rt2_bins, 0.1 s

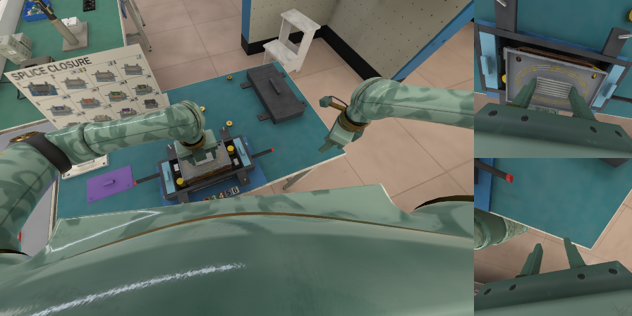R 332 -334 143, 1 1 -100, 77 -64 0, 42. L 333 85 117, 0 -2 -100, 26 -97 1, 63. Base. Camera 104 -6 615, 40 -4 -92, -10 -99 0

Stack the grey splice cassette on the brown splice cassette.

0 128 128 128 128 128 128 157 128 128 126 128 128 128 132 128 128 128
